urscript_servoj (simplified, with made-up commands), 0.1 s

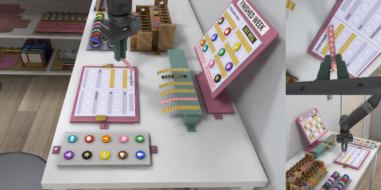R joints -18 45 87 0 48 77, 562 97 95, 0 0 -100, -86 -51 0, 12. Torso joints 479. Camera 482 -629 564, 17 73 -66, 98 -18 5
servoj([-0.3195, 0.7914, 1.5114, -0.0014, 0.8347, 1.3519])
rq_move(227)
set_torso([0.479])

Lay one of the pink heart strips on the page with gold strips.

servoj([-0.3524, 0.7738, 1.6127, -0.0023, 0.7526, 1.5513])
rq_move(235)
